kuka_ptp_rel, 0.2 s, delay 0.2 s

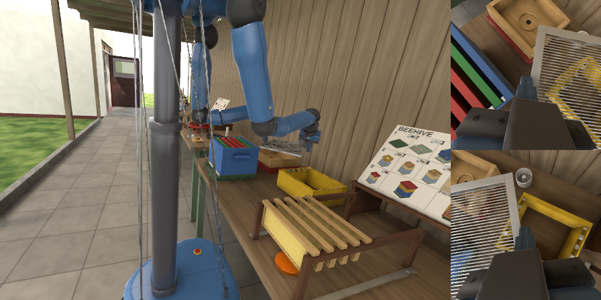R joints -18 17 84 12 -69 -22, 622 2 950, 45 34 -82, 62 -78 1, 0. L joints -19 -7 114 -30 -88 54, 469 196 953, 44 37 -82, 63 -78 -1, 0. Torso joints 779. Base. Camera -189 -839 1227, 35 89 -29, 94 -34 9

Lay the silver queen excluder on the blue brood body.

R: PTP_REL {A1 -3.82, A2 1.65, A3 -2.06, A4 1.94, A5 -0.66, A6 -3.70}
L: PTP_REL {A1 -0.07, A2 -4.36, A3 4.08, A4 -2.16, A5 -3.22, A6 6.15}
